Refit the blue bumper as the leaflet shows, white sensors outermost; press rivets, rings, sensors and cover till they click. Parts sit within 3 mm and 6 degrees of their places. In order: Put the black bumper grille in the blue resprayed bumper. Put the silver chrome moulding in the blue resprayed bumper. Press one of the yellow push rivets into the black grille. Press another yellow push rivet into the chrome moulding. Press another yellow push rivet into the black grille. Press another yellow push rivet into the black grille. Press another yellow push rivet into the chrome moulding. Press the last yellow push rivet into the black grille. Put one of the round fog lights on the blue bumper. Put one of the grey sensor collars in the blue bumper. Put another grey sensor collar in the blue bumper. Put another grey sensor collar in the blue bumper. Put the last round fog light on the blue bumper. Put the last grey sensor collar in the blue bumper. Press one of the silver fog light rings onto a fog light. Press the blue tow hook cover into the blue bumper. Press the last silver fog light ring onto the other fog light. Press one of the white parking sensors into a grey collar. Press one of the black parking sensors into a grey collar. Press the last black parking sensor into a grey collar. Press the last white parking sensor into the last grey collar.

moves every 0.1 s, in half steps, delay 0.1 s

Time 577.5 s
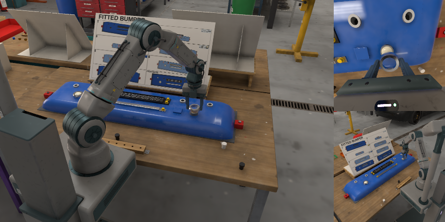C535 R536692540505600498597495475056e482580491

R500518521
R502514505
R500508500
hold
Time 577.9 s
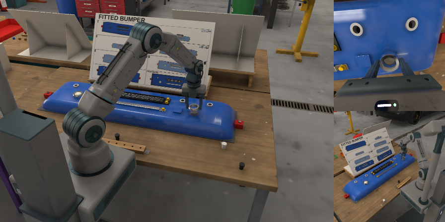C535 R536695544505600499597494474056e483584495

hold
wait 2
R501504498
R501508498
R499512497
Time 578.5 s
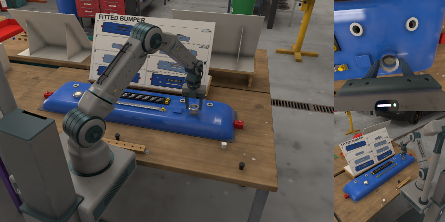C535 R536695544506600499597494474056e483584495

R498510499500498500500
R500510500
R503506499
R505504498
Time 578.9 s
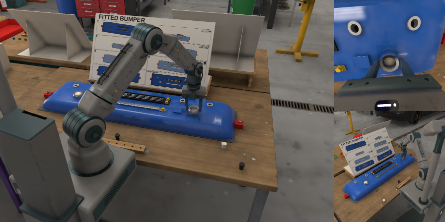C535 R536698543505600499597494475056e484586495

R503504499502500505500
R500506500502500508500
R500510500502502508500
R499510502502500505500
